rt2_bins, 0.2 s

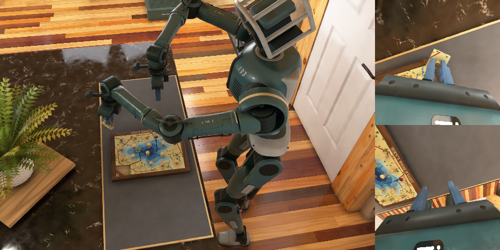R 449 -20 139, 0 0 -100, 15 -99 0, 51. L 638 105 82, 17 -4 -99, -27 -96 0, 13. Base. Camera 248 1095 1236, 4 -65 -75, -100 -9 2

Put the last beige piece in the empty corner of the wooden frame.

0 128 128 128 128 128 128 138 117 152 128 127 129 55 255 128 128 128
